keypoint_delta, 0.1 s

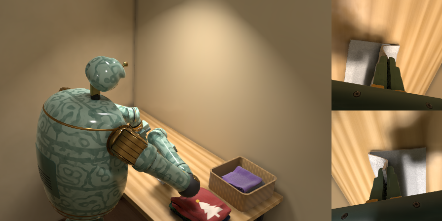R 79 964 1434, 35 90 26, -72 43 -54, 3. L -56 960 1637, 34 91 25, 74 -42 53, 3. Base. Camera 1041, 2 42 91, 100 -6 0

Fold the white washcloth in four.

R486516492506496501513494507 L487517492503498501509495507 B500500500
